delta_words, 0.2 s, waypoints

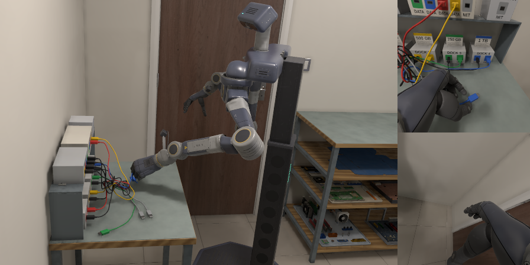R 33 700 2128, 0 100 0, -95 0 30, 96, tips 15 -12 123, 21 106 124, 4 106 125, -13 107 122, -28 104 102. L -191 781 1520, -25 77 59, 92 0 39, 9, tips 15 -30 124, 15 -65 125, 6 -43 74, -10 -40 66, -22 -40 59. Base. Camera 834, 3 36 93, 100 -8 0

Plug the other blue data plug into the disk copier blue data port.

R right 0 tipaway 0 L left 2 down 1 near 2 cw 5 open 1t500500500i500500500m500500500l500500500 B500500500
